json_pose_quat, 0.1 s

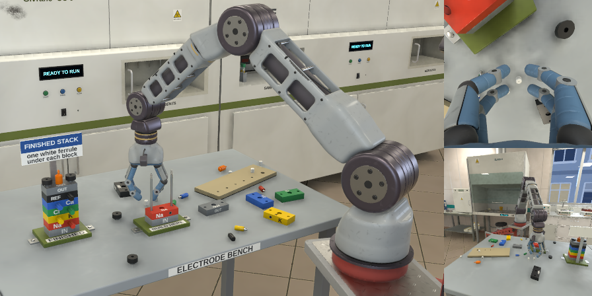R 702 -489 44, 0 0 -100, 98 -19 0, 21, tips 18 -19 146, 18 18 145, -18 23 145, -18 -23 145. Base. Camera 900 1036 699, -24 -91 -32, -97 25 3
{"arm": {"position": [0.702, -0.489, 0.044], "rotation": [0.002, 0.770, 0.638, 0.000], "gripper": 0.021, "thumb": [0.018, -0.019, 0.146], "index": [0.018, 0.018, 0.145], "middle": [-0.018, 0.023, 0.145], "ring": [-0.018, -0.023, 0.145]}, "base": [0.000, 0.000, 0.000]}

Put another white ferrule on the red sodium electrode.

{"arm": {"position": [0.702, -0.489, 0.032], "rotation": [0.001, 0.767, 0.641, 0.000], "gripper": 0.019, "thumb": [0.018, -0.017, 0.146], "index": [0.018, 0.017, 0.147], "middle": [-0.018, 0.022, 0.146], "ring": [-0.018, -0.023, 0.146]}}
